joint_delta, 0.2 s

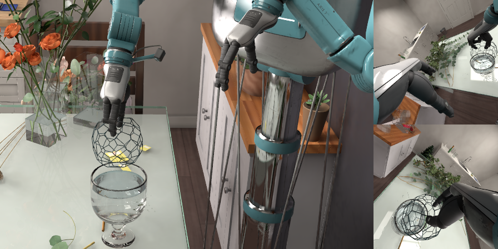R joints 30 34 -53 93 32 -52 21, 468 -155 296, 0 0 -100, 89 46 0, 18, tips 15 23 124, 16 67 125, 6 45 66. L joints 24 15 -49 133 -1 -114 51, 345 74 455, 0 0 -100, -100 0 0, 96, tips 15 12 123, 21 -106 124, 4 -106 125. Torso joints 694. Camera 1351 728 927, -71 -55 -44, -63 77 6

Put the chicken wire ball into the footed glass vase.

R507476494482490498500485t500504499i500497500m500500500
